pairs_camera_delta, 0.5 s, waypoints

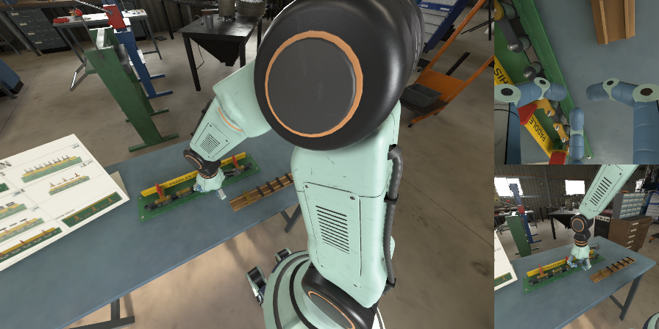R -128 98 643, -5 52 85, -32 80 -51, 27, tips 0 -22 133, 18 11 133, -19 11 133. Base. Head -28 52. Camera 643, 0 -62 -79

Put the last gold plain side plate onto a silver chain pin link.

position x=+114 y=+15 z=+10 rotation rx=-6.8 ry=+24.9 rz=+31.7 thumb thumb_x=+0 thumb_y=+0 thumb_z=+0 index index_x=+0 index_y=+0 index_z=+0 middle middle_x=+0 middle_y=+0 middle_z=+0
